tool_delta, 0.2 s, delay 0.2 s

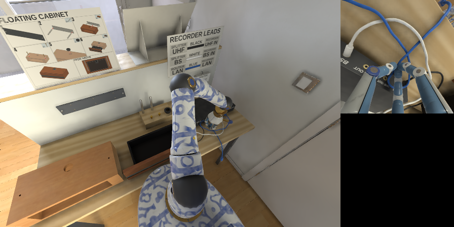R 274 740 544, -7 99 14, -80 3 -60, 1, tips 0 -10 147, 6 6 148, -4 5 147. Base. Camera 1567, 0 75 66, 100 0 0

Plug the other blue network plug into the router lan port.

R495498492500500501506t500515492i481487486m516488488 B500500500
